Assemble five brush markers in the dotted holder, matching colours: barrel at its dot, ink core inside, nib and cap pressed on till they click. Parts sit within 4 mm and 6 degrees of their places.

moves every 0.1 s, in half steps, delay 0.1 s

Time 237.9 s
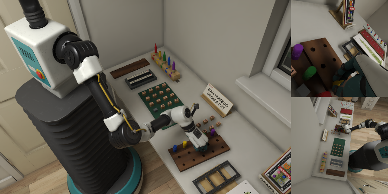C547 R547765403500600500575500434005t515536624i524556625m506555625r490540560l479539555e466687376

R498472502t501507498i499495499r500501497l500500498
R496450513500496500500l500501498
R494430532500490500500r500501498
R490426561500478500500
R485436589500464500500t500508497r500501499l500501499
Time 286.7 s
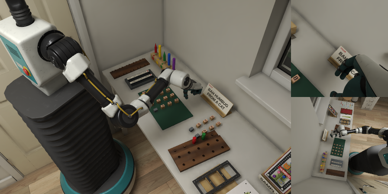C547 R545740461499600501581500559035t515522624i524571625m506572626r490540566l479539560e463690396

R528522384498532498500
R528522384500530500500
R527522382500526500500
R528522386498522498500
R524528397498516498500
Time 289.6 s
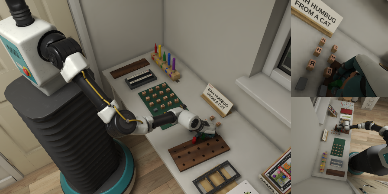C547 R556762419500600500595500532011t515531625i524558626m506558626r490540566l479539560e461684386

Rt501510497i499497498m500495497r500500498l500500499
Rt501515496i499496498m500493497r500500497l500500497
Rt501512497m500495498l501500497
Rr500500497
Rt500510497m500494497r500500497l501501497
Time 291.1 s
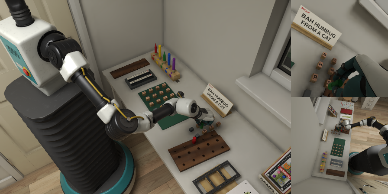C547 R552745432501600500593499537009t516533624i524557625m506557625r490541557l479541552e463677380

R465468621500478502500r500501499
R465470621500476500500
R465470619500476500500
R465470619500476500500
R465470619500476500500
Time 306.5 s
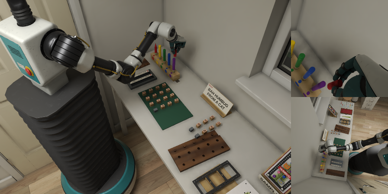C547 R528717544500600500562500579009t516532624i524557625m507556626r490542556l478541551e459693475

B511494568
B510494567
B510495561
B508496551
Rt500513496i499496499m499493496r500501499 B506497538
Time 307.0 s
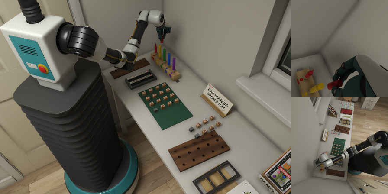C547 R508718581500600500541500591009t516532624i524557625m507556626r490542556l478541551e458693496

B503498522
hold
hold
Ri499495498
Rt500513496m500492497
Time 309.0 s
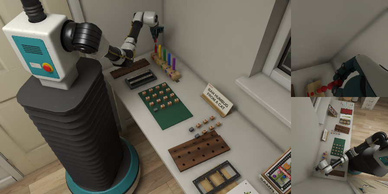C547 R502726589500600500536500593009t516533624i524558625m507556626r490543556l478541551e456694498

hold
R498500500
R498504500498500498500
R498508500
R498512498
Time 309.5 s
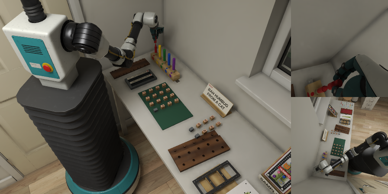C547 R502727589501600499536501593009t516533624i524558625m507556626r490543556l478541551e455694498

R498516498
R498520498
R498522498
R498524498
R498524498
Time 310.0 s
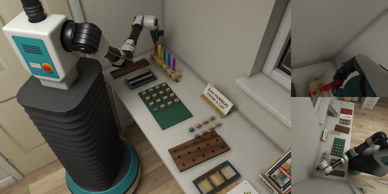C547 R502733589501600499536501593009t516533624i524558625m507556626r490543556l478541551e455695497

R498520498
R498510498
hold
hold
hold
Rt500511497i499496499m499494498
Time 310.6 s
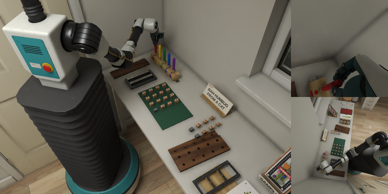C547 R502736589501600499536500593009t516533624i524558625m507556626r490543556l478541551e455695497

R498494498t500504499i500498500m500498499
Rt500499500i500501500m500501500
R498492498t500497500i500503500m500503500
R498484498t500495500i500505500m500505500
R498474500496500501500t500491500i500510500m500512499r500498504l500500503
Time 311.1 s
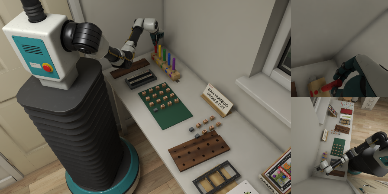C547 R502735589501600499536501593018t515528625i524562626m507561626r490543556l478541551e455695497

R501464504483500507500t500495500i500507500m500509499r500499504l500499503
R502460508472500512500t500498500r500498507l501498506
R504462509474500511500l500499504
R502470510483500507500r500500504
R501482506r500500502l500500502
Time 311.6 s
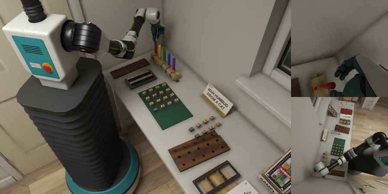C547 R503727590493598482535520592029t515525625i524568626m507569625r490541564l478540557e458684508

R498490500498500500500r500500502
Rl501499502
Rm499499500r500500501
hold
R498498498t500506500i500494500m500495500
R498500498
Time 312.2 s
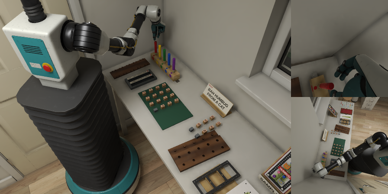C547 R503727590493598481535520591028t515525625i524568626m506568625r490540566l479539559e459683509

R498502498t500506500i500494500m500495500
R498502498t499505500i500494500m500495500
R498502498t499505500i500494500m500495500
R498502498t500505500i500494500m500495500
R498502498t500505500i500493500m500495500
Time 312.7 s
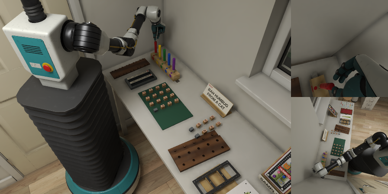C547 R503728590493598481535520592010t515534625i524558626m506560625r490540566l479539559e459683509

R498502498t500505500i500494500m500495500
R498502498t500505500m500495500
Rt500506500m500495500
R498500498t500504499i499497499m500498500
R498502498t501508497i499495498m500497498r500500499l500500499
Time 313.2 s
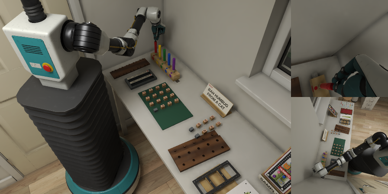C547 R503729590493598481535520592000t515541625i524551626m506552625r490540566l479539559e459684508

R498504498t501510496i498494498m499496498r500500497l500500497
R496508499t501505498i499498499m500498499l501500497
R495512497t500503499i499498499r500500497
R495514495r500500497l500501498
R496518493t501507498i500498499m500498499r499501498
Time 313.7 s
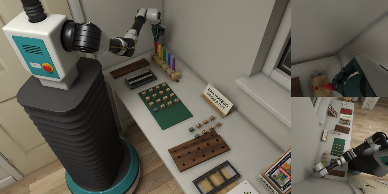C547 R503731590493598482535520592000t514541624i523548625m506551625r491540562l479539556e458684508

R496526493t502513496i499496498m499496498r499501498
R495532493t502515494i499495497m499495497r500501498l500501498
R494538491t502513496i499497499m499496498r500501497
R494542489t503515494i498493497m500495497l501501498
Rt503514495r500501498l500501498
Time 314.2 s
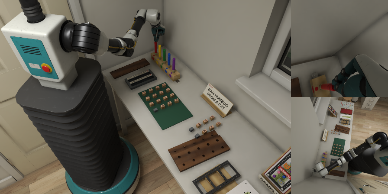C547 R502732590494598483535518592000t513542624i523547625m506551624r490542558l479541553e458684508

Rr500501498
R494542491
Rl500500499
R494540491i498495498
R495526493
R497508495
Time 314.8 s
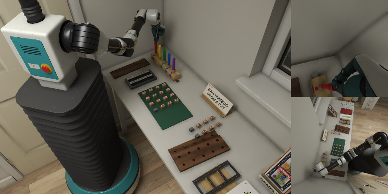C547 R502732590493598482535519592000t514542624i523546624m506551624r490543556l478542551e459684508

R502488491
R509472482
R519470462t502510497i499499499m499497499
R529480441l501500501
R527498443r500500501
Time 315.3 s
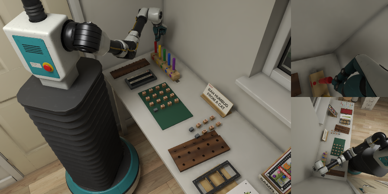C547 R507728583493598481535520592000t513542624i523547625m506551624r490543556l478542551e461688502

R519510462t503511496m500496498
R507516482
R501516496
R498514498t502508497i499499499m500497499r500500499l500500499
R495514497t502503499i500501500m501500500r499500500l500499500
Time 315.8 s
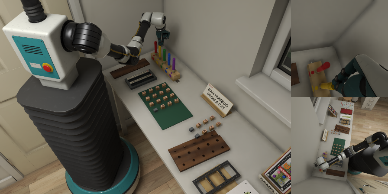C547 R509731578493598482535519592000t513542624i523547625m506551625r490543557l478541551e463691498

R495522493t502507498i500499500m500498499r500499502l500499502
R494528491t503513495i499497498m499495497r500499502
R494534491t503514495r500501500l500501500
R492540491t503514495i498495498r500501498
Rl500501498
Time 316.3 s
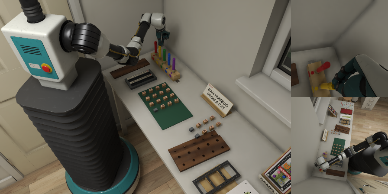C547 R509732578494598483535518592000t513543624i523549625m505551624r490543558l478541552e463691498

Ri498492497
Ri499495498r500500499
hold
R494540491i498493497
R495532493i499496498
R495516497i499494498
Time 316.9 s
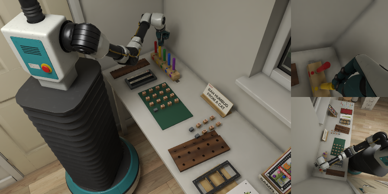C547 R509732578494598483535518592000t513543624i523548625m505551624r490543556l478542551e464691498

R499498494i498493497
R502480489
R513470473i498496498
R525474450
R529490439
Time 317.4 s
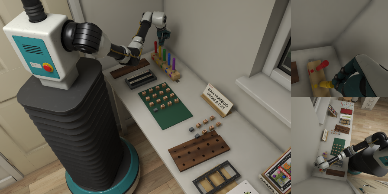C547 R512729575493598481535520591000t514544624i524548625m505551624r490543556l478542551e467692494

R525504450
R513512473
R504516491
R498516498
R496514499t502509497i498496498m500496498r499501498l500501499
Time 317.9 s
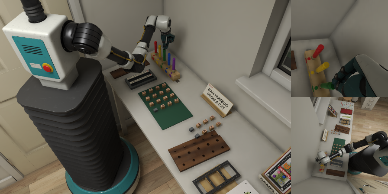C547 R516731566493598481535520592000t514544623i524549625m505551624r490543556l478542551e470695487

R495516495t502505498i499498499m501498499r500501499l500500499
R494524491t503511496i499496498m500495498l501500500
R494530491t503512495i499495498m500494497r500500501
R495536493
R495538493
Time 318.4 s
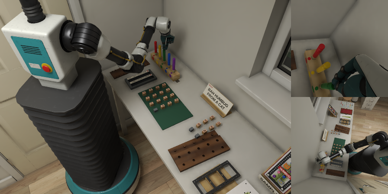C547 R516732566494598483535518592000t514544623i524548625m506551624r490543556l478542551e470695487

hold
hold
R495522495
R497504496
R502488491
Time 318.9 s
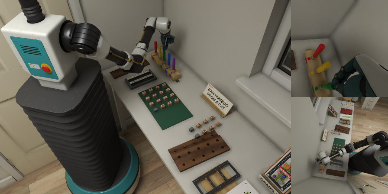C547 R516732566493598482535519592000t514544623i524548624m506551624r490543556l478542551e470695487

R509472482
R519470462i498495498
R527482443
R526500446
R519510464
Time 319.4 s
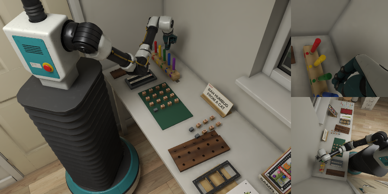C547 R521728557493598481535520591000t514544623i524549625m506551624r490543556l478542551e477695477

R509514484
R499516496
R496518499t502504499i499498499m500498499r500501498l500501499
R495520495t502501500i499500500m500500501r500499500l500500501
R494528491t502507498i499498499m500498499r500499502l500499502
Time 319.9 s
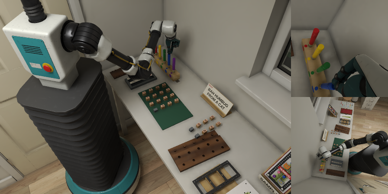C547 R523731554494598482535519592000t514543624i524549625m506551624r490543555l478543550e477696475

R494536489t502513496i498494498m500495498
R495538493t502513495r500500501l501500500
Ri498492497m499494497r500500499
Ri498491496r500501498l500500499
hold
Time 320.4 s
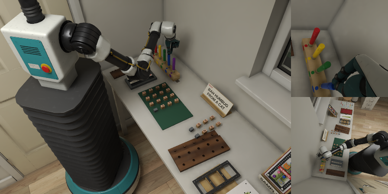C547 R523732554494598483535518592000t514544623i524548625m506552625r490543557l479542552e477696474

R495536493
hold
hold
hold
R495520495
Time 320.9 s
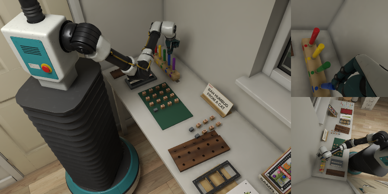C547 R523732554494598483535518592000t514544623i524547624m506552625r490543556l478541551e477696474

R497504496
R503486493
R509472482
R519470462i498497498
R527482443
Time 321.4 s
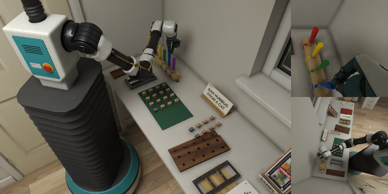C547 R524729552493598481535520591000t514544623i524547624m506551625r490543556l478541551e481695470

R526500446
R517510464i498495498
R507516484
R501516496
R498518498t502508497i498496498m500496498r500500499l500501499
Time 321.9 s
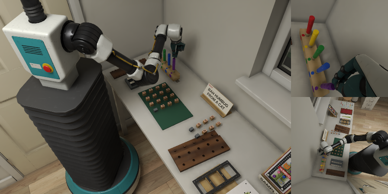C547 R529731542493598482535520592000t514545623i524549625m506552625r490543556l478541551e485693461

R495518497t501501500i499499500m500499500
R495528493t502506498i499497499m500497498r500499501l501500501
R494534491t503511496i498494498m500494497
R496536493t503512496
Rr500501500
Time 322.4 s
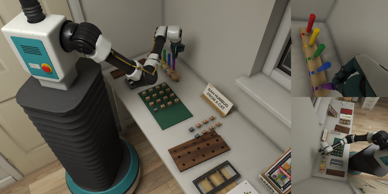C547 R529732542494598483535518592000t514545623i523549625m506552625r490542557l478542552e485693460

Rl500500499
hold
Rr499500499
hold
hold
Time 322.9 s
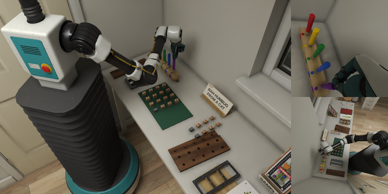C547 R529732542494598483535518592000t514545623i523549625m506552625r489543556l478542551e485693461

hold
R495526493t503507497i499498499m500497498r500500501l500500501
R495514495t502490501i502513502m500511501r501498503l501499503
R498496498t501471502i504530502m501526501r501497507l501498507
R496478501t501465502i502529501m501530501r500498508l501498505
R492466500t500470500i499522499m500521500
R483462495t500487499i498511498l500500502
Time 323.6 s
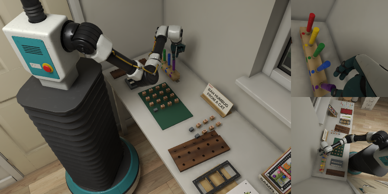C547 R530730542493598481535520591046t515517625i526577627m507579626r490540564l479539557e486693460

R473466487r500500502
R464468481l500500502
R458472476
R456476476
R452480475t500501500
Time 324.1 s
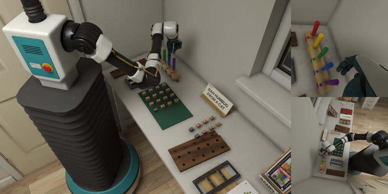C547 R522722538493598482535520592061t515509624i524585625m507584626r490540566l478539559e488692452

R450484475
R457486478
R466488482
R473490485
R480492490
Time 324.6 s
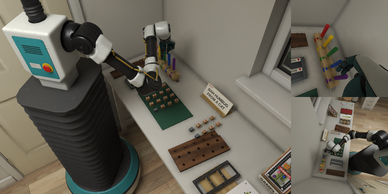C547 R512719532493598482535519592060t515509624i524585625m507584626r490540566l478539559e489691444

R487494495
hold
hold
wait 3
R498498502
R499498504
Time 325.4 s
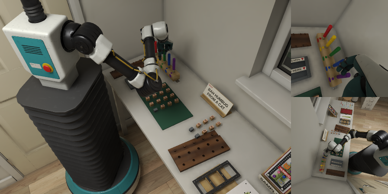C547 R510719531493598481535520592060t515509624i524585625m507584626r490540566l478539559e489691443

hold
hold
hold
hold
hold
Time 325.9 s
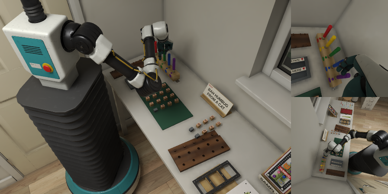C547 R510719531493598481535520592060t515509624i524585625m507584626r490540566l478539559e488691443

hold
hold
hold
hold
hold
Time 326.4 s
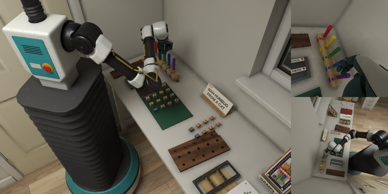C547 R510719531493598481535520592060t515509624i524585625m507584626r490540566l478539559e488691443

done
